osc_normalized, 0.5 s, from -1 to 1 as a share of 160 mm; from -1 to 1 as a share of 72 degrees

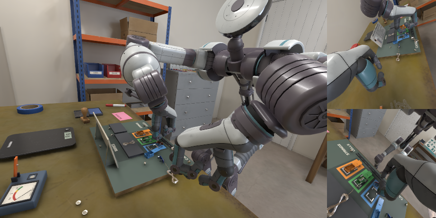R 593 54 47, 0 0 -100, -95 -33 0, 3, tips 25 42 133, 27 75 135, 9 54 93. L 694 340 106, 0 0 -100, -50 87 0, 3, tips 24 -42 133, 27 -76 136, 9 -54 93. Base. Camera 918 526 357, -53 -79 -31, -84 53 9

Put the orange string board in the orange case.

[0.014, -0.028, -0.103, 0.000, 0.000, 0.000, 0.96, 0.000, 0.000, 0.000, 0.000, 0.000, 0.000, 0.000, 0.000, 0.000, 0.000, 0.000, 0.000, 0.000, 0.000, 0.000, 0.95, 0.000, 0.000, 0.000, 0.000, 0.000, 0.000, 0.000, 0.000, 0.000, 0.000, 0.000, 0.000]
